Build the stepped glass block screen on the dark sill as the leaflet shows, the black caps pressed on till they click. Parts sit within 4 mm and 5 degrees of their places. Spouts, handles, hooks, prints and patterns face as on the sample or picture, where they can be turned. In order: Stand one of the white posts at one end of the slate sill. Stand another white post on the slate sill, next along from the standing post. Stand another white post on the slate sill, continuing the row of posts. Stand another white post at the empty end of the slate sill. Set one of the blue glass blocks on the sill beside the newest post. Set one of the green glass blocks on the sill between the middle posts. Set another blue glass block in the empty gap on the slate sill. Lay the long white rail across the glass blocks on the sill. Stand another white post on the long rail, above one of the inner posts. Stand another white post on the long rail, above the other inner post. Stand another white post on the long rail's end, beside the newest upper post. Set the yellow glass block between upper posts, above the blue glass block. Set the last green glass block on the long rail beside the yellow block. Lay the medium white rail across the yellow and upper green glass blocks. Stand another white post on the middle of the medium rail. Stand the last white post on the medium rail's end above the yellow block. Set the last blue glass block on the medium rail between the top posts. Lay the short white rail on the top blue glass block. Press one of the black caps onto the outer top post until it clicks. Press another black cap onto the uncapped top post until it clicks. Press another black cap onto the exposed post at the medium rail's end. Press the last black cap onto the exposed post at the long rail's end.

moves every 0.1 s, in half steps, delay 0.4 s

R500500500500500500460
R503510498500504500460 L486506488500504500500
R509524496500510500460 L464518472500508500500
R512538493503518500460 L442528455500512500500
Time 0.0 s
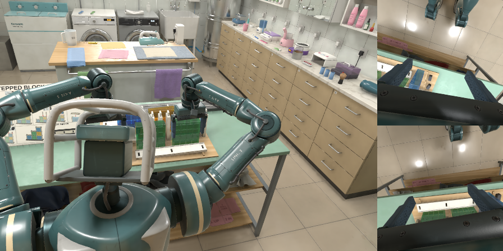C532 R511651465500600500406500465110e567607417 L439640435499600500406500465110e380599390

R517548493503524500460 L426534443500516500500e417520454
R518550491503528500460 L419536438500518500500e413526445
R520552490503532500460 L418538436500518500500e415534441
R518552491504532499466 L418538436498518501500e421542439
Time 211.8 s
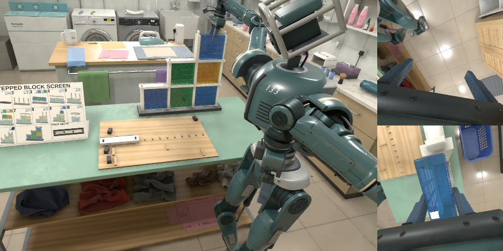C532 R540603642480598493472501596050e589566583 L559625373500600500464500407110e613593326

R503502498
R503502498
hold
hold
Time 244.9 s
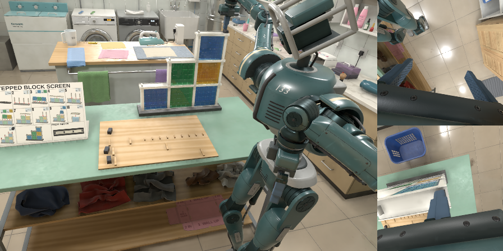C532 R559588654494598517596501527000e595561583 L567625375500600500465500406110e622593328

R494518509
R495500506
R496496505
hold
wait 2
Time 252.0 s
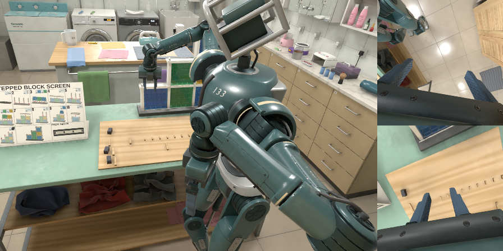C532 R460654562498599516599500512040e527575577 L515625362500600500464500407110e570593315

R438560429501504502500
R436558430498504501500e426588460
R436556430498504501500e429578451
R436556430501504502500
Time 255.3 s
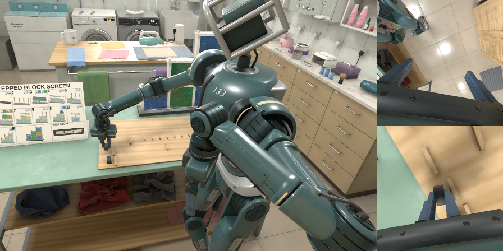C532 R413704508498599517600502503019e475635543 L515625362500600500464500407110e570593315

R546422563500496500500
R546422563500496500500
R546422563499496498500
R546424563500496497500
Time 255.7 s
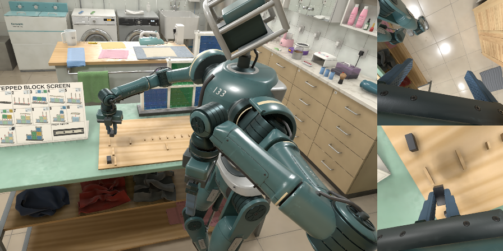C532 R421688518498598517600502503019e481626556 L515625362500600500464500407110e570593315

R549426563502496499500
R550424565500496500500
R550424565499496498500
R549424566499496498500
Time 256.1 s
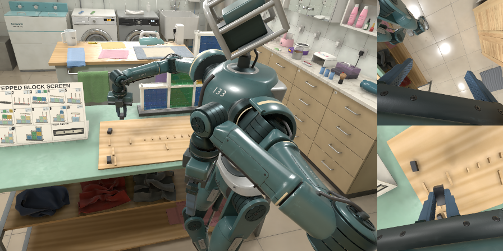C532 R431671532497599517600502506019e493613569 L515625362500600500464500407110e570593315

R549426566500496500500e578426512
R551428567500494500500
R554428567
R554430567500496500500
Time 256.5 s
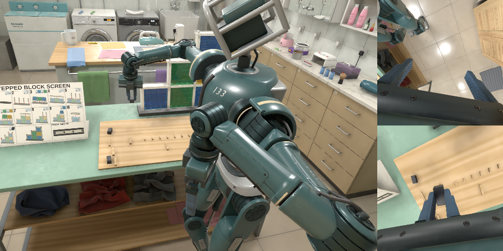C532 R442655547498599517600501509019e507596577 L515625362500600500464500407110e570593315

R554432567502494499500
R555434569
R558436569500496500500
R558436569500494500500
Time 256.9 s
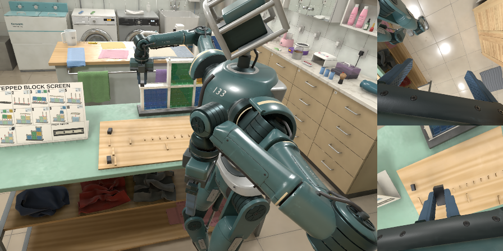C532 R453640562497599516599501512019e525580578 L515625362500600500464500407110e570593315

R560438568e557490483
R560440568499496498500
R561442569499494498500
R562442571502494499500
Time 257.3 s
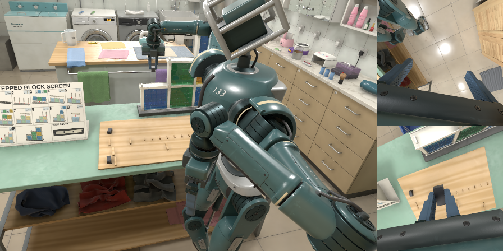C532 R465625577497599516599501516019e542572575 L515625362500600500464500407110e570593315

R565444571503496500500
R564446570502496499500
R567448570500496500500
R568448572500496500500e510494493
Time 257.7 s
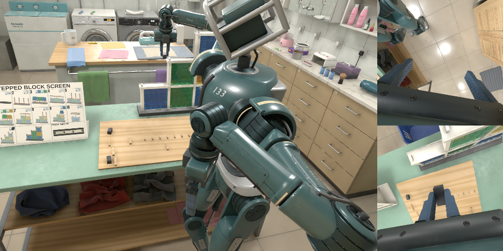C532 R478612592496599515598501520019e553569572 L515625362500600500464500407110e570593315

R567450570502496499500e502494496
R568450572502496499500
R569450573502496499500
R568452572502496499500
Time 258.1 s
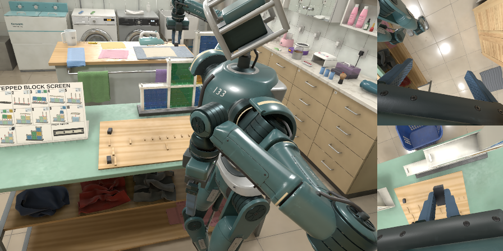C532 R492601608496599515597501523019e559567568 L515625362500600500464500407110e570593315

R565454571
R559464566502498499500
R543486548502498499500
R527506530502498499500
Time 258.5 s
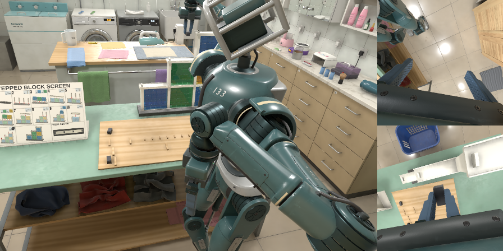C532 R504591622495599515597501525019e558565568 L515625362500600500464500407110e570593315

R511510515
hold
hold
hold
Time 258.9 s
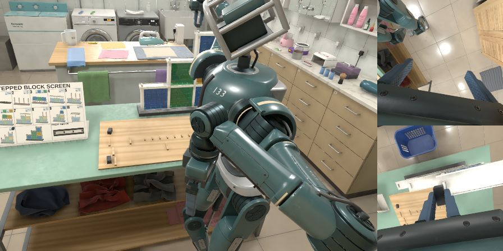C532 R519583638495599515596501527019e549561569 L515625362500600500464500407110e570593315

R500510500
R499522498
R499524498
R500520500
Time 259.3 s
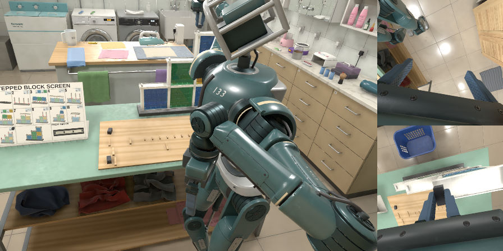C532 R520584640495599515596500528019e549562569 L515625362500600500464500407110e570593315

R500516500
R500516500
R500516500
R500516500
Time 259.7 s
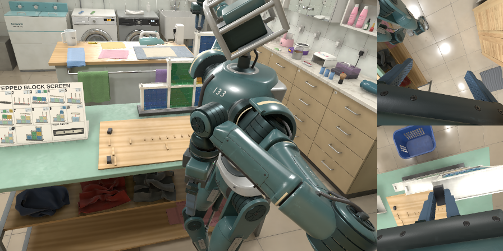C532 R520587640495599515596500528019e552564569 L515625362500600500464500407110e570593315

R498520501
R498526504
hold
hold
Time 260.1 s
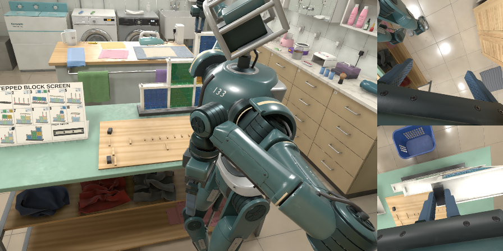C532 R520591640495599516596500528019e554566570 L515625362500600500464500407110e570593315

R498514507
R496506505
R498504504
hold
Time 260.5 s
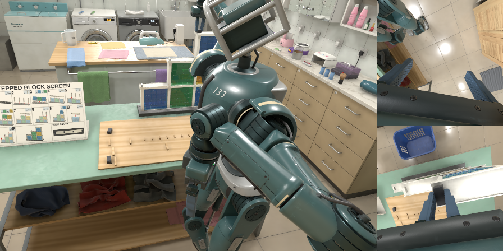C532 R520591639494598516596501528019e555566569 L515625361500600500464500407110e570593315

hold
hold
R500502500500500500521
hold
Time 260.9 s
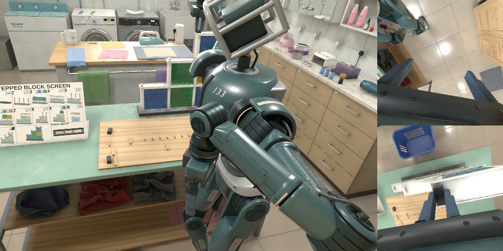C532 R520591640495599515596500528019e554566570 L515625362500600500464500407110e570593315

R501502502
hold
hold
hold
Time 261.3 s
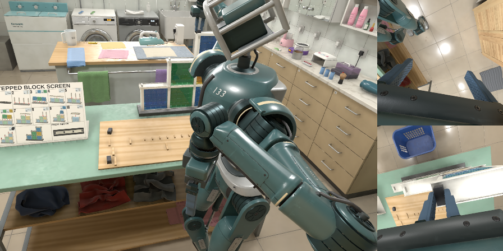C532 R520591640495599516596500528019e554566569 L515625362500600500464500407110e570593315

R498498501
R498480501
R499462498
R498458494
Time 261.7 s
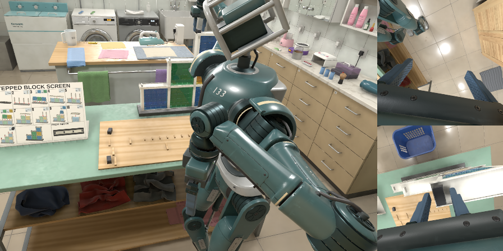C532 R520591640495599516596500528040e554566569 L515625362500600500464500407110e570593315

R494462492
R490476483
R481492471
R471508454e538514494
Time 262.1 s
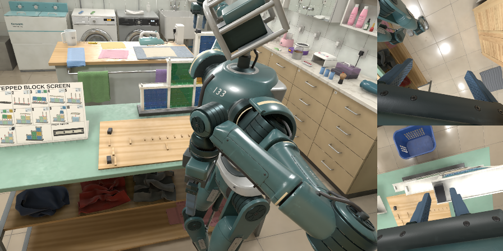C532 R520586640495599516596500528040e551563569 L515625362500600500464500407110e570593315

R459522438
R451534427497500500500
R449542421
R447548417
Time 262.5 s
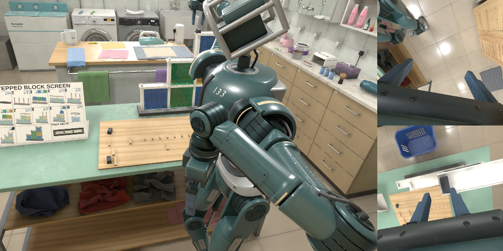C532 R517582635495599516596500528040e551560568 L515625362500600500464500407110e570593315

R447550417497500500500
R446552420
R448552422496500501500
R449552421494498499500
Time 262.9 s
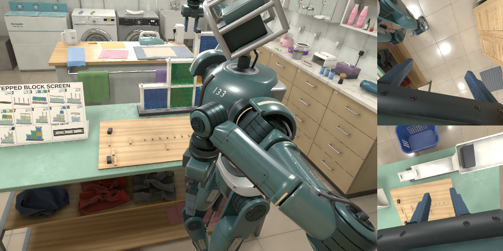C532 R507589619496599515596500528040e560565566 L515625362500600500464500407110e570593315

R448554422
R448554422496500501500
R448554422496500501500e477512517
R449556423
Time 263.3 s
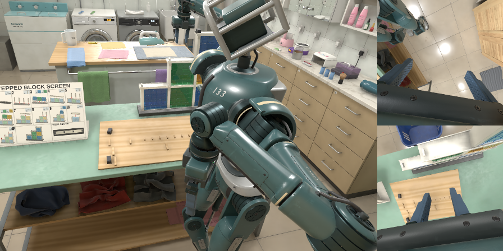C532 R497599603496599514596500528040e564569566 L515625362500600500464500407110e570593315

R450558425497498500500
R450560425494498499500
R449558428494500499500
R449560428
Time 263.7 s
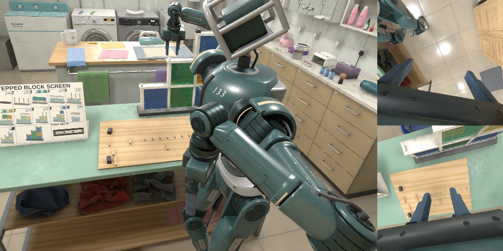C532 R485612583496599512596500529040e561570569 L515625362500600500464500407110e570593315

R449560428497500500500e433520524
R451562427497498500500
R451562430496498501500
R451564430496500501500
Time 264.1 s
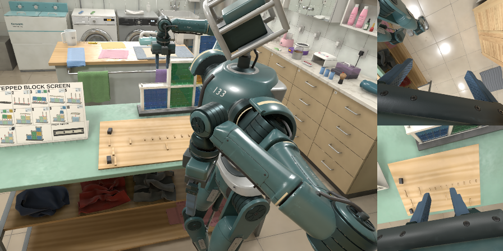C532 R474624566497600509596500529040e552571573 L515625362500600500464500407110e570593315

R452564431497500500500
R452564431497500500500
R450566432497500500500
R451566434497498500500
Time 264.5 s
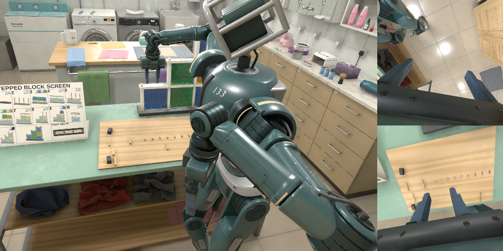C532 R464638550497600507595501530040e536576577 L515625362500600500464500407110e570593315

R451568434497498500500
R451570434497500500500
R453570436497500500500
R453570436497500500500
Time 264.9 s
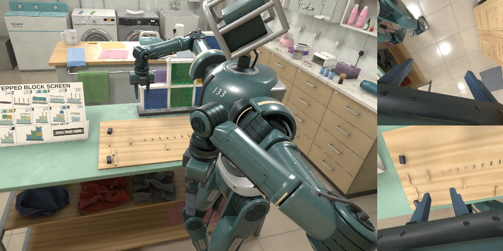C532 R455650537498600506595500530040e516588579 L515625362500600500464500407110e570593315

R453570436496500501500e439562458
R451572434
R451570437
R453570436498498501500
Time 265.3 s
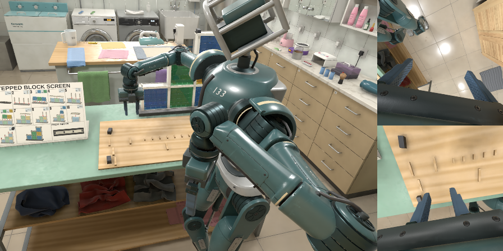C532 R443667520499600503595500531040e499606573 L515625362500600500464500407110e570593315

R453570436497498500500
R454568437
R457560445498500501500
R465548456
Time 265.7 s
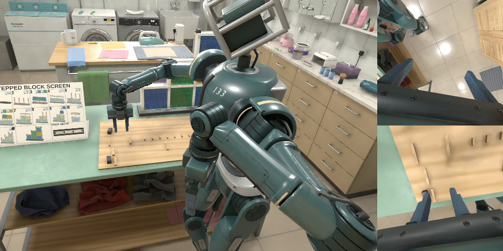C532 R434680508499600502595501531040e486620562 L515625362500600500464500407110e570593315

R475534469
R488518484
hold
hold
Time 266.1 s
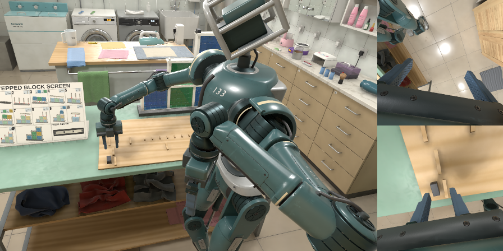C532 R423695492499600500595501532040e477631548 L515625362500600500464500407110e570593315

hold
R500500500
R500508500
R500520500
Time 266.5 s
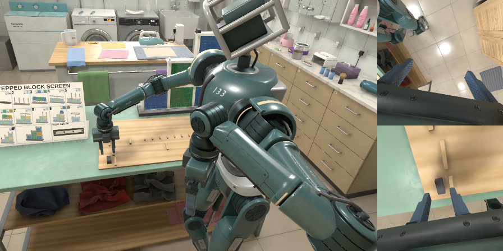C532 R420699489499600500595501532040e474633543 L515625362500600500464500407110e570593315

R500532500
R500540500
R502540499
R500532500
R500520500500500500460
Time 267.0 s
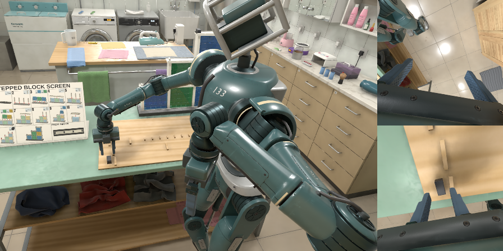C532 R420700489498600500595502532040e474634542 L515625362500600500464500407110e570593315

R500510500
hold
hold
hold
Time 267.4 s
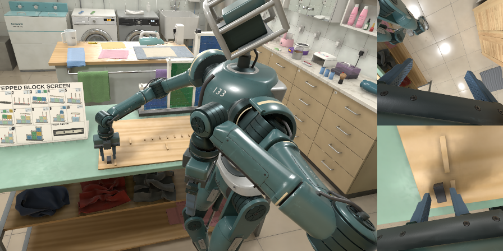C532 R420708489498600500595501532040e475637540 L515625362500600500464500407110e570593315

hold
hold
R500480500
R501460502
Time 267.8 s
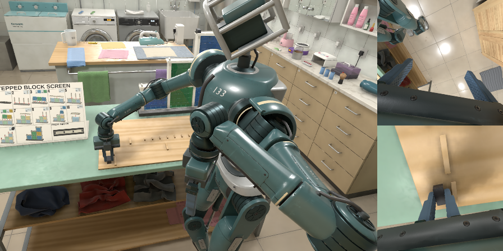C532 R420710489498600500595501532019e475637540 L515625362500600500464500407110e570593315

R503450508
R507448517
R513438535
R522430553
R530428565499502498500
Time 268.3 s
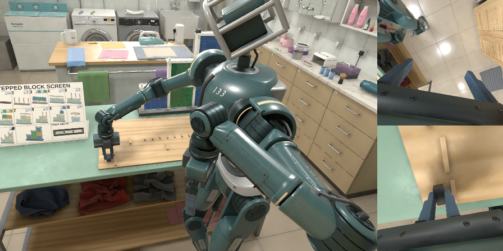C532 R420706489498600500595502532019e475636541 L515625362500600500464500407110e570593315

R533426572
R533424575
R531426576
R532426578
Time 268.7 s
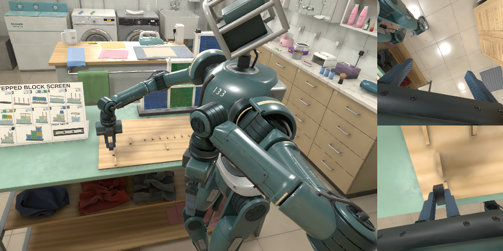C532 R424693497498600500595502532019e478629550 L515625362500600500464500407110e570593315

R532428578
R532430578
R534430580
R535430581
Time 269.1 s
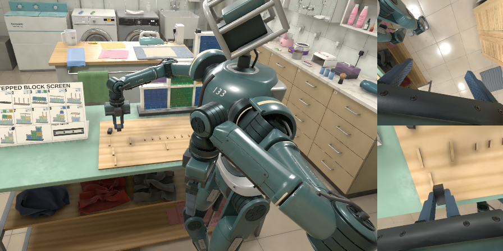C532 R431676513499600500595501531019e488618564 L515625362500600500464500407110e570593315

R536432580500502500500
R536436583
R537438584e564444510
R537440584
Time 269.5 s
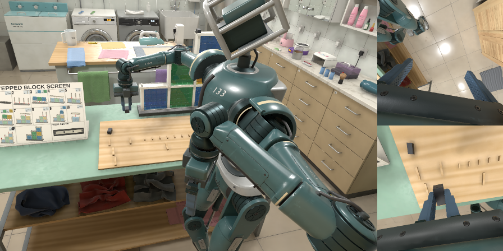C532 R438661531499600499595501531019e500603574 L515625362500600500464500407110e570593315

R538444586
R542446591
R542450591
R543454592
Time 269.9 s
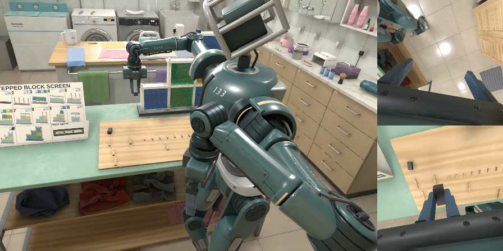C532 R446647549499600499595501530019e515588578 L515625362500600500464500407110e570593315

R544458594502502499500
R544464594e535486494
R545468596e529494496
R547474597
